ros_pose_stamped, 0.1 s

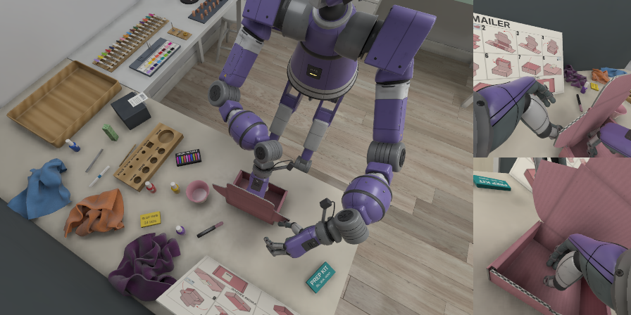R 485 25 799, -7 0 -100, 99 9 -7, 20, tips 15 29 125, 23 64 126, 6 66 125, -10 41 66. L 586 133 900, -11 -69 -72, -99 16 0, 50, tips 15 -15 125, 23 -80 125, 7 -80 125, -10 -40 65. Base. Camera 789 129 1700, -41 -26 -88, -51 86 -2
right_pose: {position: {x: 0.4854, y: 0.0252, z: 0.7986}, orientation: {x: -0.673, y: -0.739, z: 0.022, w: 0.025}}
right_gripper: {position: 0.0204}
right_thumb: {thumb_x: 0.0153, thumb_y: 0.0293, thumb_z: 0.1246}
right_index: {index_x: 0.0235, index_y: 0.0637, index_z: 0.1255}
right_middle: {middle_x: 0.0063, middle_y: 0.0657, middle_z: 0.1254}
right_ring: {ring_x: -0.0104, ring_y: 0.0405, ring_z: 0.0663}
left_pose: {position: {x: 0.5856, y: 0.1325, z: 0.8996}, orientation: {x: 0.602, y: -0.706, z: 0.244, w: 0.284}}
left_gripper: {position: 0.0499}
left_thumb: {thumb_x: 0.0153, thumb_y: -0.0153, thumb_z: 0.1246}
left_index: {index_x: 0.0234, index_y: -0.0805, index_z: 0.1254}
left_middle: {middle_x: 0.0065, middle_y: -0.0801, middle_z: 0.1252}
left_ring: {ring_x: -0.0099, ring_y: -0.0402, ring_z: 0.0655}
base: {forward: 0.0000, left: 0.0000, turn_left: 0.000}

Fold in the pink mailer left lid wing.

right_pose: {position: {x: 0.4851, y: 0.0235, z: 0.7888}, orientation: {x: -0.673, y: -0.738, z: 0.032, w: 0.030}}
right_gripper: {position: 0.0291}
right_thumb: {thumb_x: 0.0152, thumb_y: 0.0293, thumb_z: 0.1246}
right_index: {index_x: 0.0255, index_y: 0.0767, index_z: 0.1275}
right_middle: {middle_x: 0.0063, middle_y: 0.0707, middle_z: 0.1274}
right_ring: {ring_x: -0.0104, ring_y: 0.0405, ring_z: 0.0664}
left_pose: {position: {x: 0.5676, y: 0.1321, z: 0.8977}, orientation: {x: 0.602, y: -0.703, z: 0.247, w: 0.287}}
left_gripper: {position: 0.0515}
left_thumb: {thumb_x: 0.0153, thumb_y: -0.0134, thumb_z: 0.1246}
left_index: {index_x: 0.0234, index_y: -0.0800, index_z: 0.1254}
left_ring: {ring_x: -0.0099, ring_y: -0.0402, ring_z: 0.0668}
base: {forward: -0.0002, left: 0.0002, turn_left: 0.000}
